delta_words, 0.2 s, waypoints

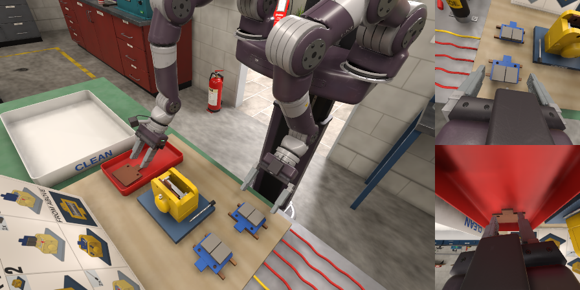R -230 550 531, -44 81 -39, 78 12 -62, 44. L 153 512 369, -51 68 -53, -72 0 69, 94. Base. Camera 602, 5 66 75, 100 -7 0

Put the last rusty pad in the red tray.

R right 5 up 33 away 7 tipaway 2 ccw 5 tipleft 3 L right 0 tipaway 0 B500500500
